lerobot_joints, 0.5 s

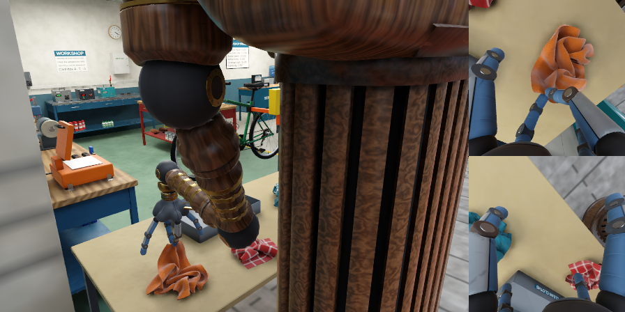R joints 91 83 -121 96 78 -60 -80, 462 -669 175, 0 0 -100, 0 100 0, 195, tips 0 -110 179, 136 0 165, 0 109 179, -136 0 165. L joints -68 31 64 87 -28 -100 -6, 621 -14 134, 0 0 -100, -99 15 0, 0, tips 0 8 178, 116 0 177, 0 -11 179, -116 0 177. Torso joints 574. Base. Camera -329 498 789, 72 -63 -29, -66 -75 -3
{"right_j1.pos": 91.4, "right_j2.pos": 83.0, "right_j3.pos": -121.5, "right_j4.pos": 95.7, "right_j5.pos": 78.4, "right_j6.pos": -59.7, "right_j7.pos": -80.5, "right_grip.pos": 100, "right_thumb_x.pos": 0.0, "right_thumb_y.pos": -109.8, "right_thumb_z.pos": 178.8, "right_index_x.pos": 136.4, "right_index_y.pos": 0.0, "right_index_z.pos": 164.9, "right_middle_x.pos": 0.0, "right_middle_y.pos": 109.4, "right_middle_z.pos": 179.0, "right_ring_x.pos": -136.4, "right_ring_y.pos": 0.0, "right_ring_z.pos": 164.9, "left_j1.pos": -68.5, "left_j2.pos": 31.2, "left_j3.pos": 64.3, "left_j4.pos": 87.3, "left_j5.pos": -28.4, "left_j6.pos": -100.3, "left_j7.pos": -6.2, "left_grip.pos": 0, "left_thumb_x.pos": 0.0, "left_thumb_y.pos": 8.1, "left_thumb_z.pos": 178.4, "left_index_x.pos": 115.7, "left_index_y.pos": 0.0, "left_index_z.pos": 176.8, "left_middle_x.pos": -0.3, "left_middle_y.pos": -10.6, "left_middle_z.pos": 178.7, "left_ring_x.pos": -115.9, "left_ring_y.pos": 0.0, "left_ring_z.pos": 177.0, "t1.pos": 574.1, "forward.pos": 0.0, "left.pos": 0.0, "turn_left.pos": 0.0}

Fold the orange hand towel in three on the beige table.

{"right_j1.pos": 91.3, "right_j2.pos": 82.9, "right_j3.pos": -121.1, "right_j4.pos": 95.9, "right_j5.pos": 78.9, "right_j6.pos": -60.2, "right_j7.pos": -79.6, "right_grip.pos": 96, "right_thumb_x.pos": 0.0, "right_thumb_y.pos": -101.6, "right_thumb_z.pos": 178.9, "right_index_x.pos": 145.5, "right_index_y.pos": 0.0, "right_index_z.pos": 157.9, "right_middle_x.pos": 0.0, "right_middle_y.pos": 101.4, "right_middle_z.pos": 179.0, "right_ring_x.pos": -145.4, "right_ring_y.pos": 0.0, "right_ring_z.pos": 157.9, "left_j1.pos": -68.6, "left_j2.pos": 31.2, "left_j3.pos": 64.2, "left_j4.pos": 88.1, "left_j5.pos": -28.4, "left_j6.pos": -101.0, "left_j7.pos": -6.4, "left_grip.pos": 0, "left_thumb_x.pos": 0.0, "left_thumb_y.pos": -21.4, "left_thumb_z.pos": 156.6, "left_index_x.pos": 115.3, "left_index_y.pos": 0.0, "left_index_z.pos": 176.9, "left_middle_x.pos": -0.2, "left_middle_y.pos": 30.7, "left_middle_z.pos": 144.9, "left_ring_x.pos": -116.0, "left_ring_y.pos": 0.0, "left_ring_z.pos": 177.2, "t1.pos": 574.1, "forward.pos": -0.1, "left.pos": 0.0, "turn_left.pos": 0.0}
